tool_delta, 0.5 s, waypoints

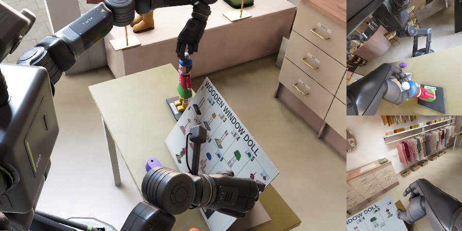R 154 606 433, 30 65 70, 92 0 -39, 24, tips 15 20 124, 15 74 125, 6 43 74, -10 40 66, -21 39 60. L 54 714 1053, 0 100 0, 54 0 84, 19, tips 16 -30 124, 24 -63 125, 6 -64 125, -10 -42 56, -22 -42 51. Base. Camera 982, 1 70 72, 100 -1 0

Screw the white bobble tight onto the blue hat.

R500500500500500500501t500500500i500500500m500500500l500500500 L500500500500500487504t500503500i500498500m500497500r500501500l501501501
